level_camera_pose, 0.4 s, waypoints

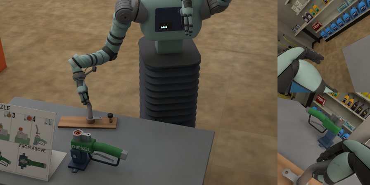R -273 1123 1646, 25 96 -9, -6 -8 -100, 17, tips 13 23 104, 20 52 106, 5 53 105. L 186 680 1529, 0 100 0, -11 0 99, 81, tips 13 10 103, 18 -89 104, 3 -90 105. Base. Camera 1262, -1 55 84, 100 1 0
R432781662525596491494492400017t500500500i500500500m500500500 L546670632500600500489500599081t500500500i500500500m500500500 B500500500

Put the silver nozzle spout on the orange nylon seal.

R432776661525596491494492400002t500511497i499493498m500493497
